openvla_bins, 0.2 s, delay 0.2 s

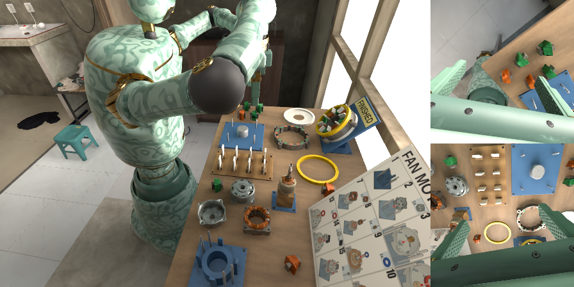R 110 -154 674, 7 76 64, 3 -65 76, 110. L 118 -297 1039, 8 76 65, 47 55 -69, 110. Base. Camera 593, -7 -76 -64

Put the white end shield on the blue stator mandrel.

128 128 128 128 128 128 255 128 128 128 128 128 128 255 128 128 128
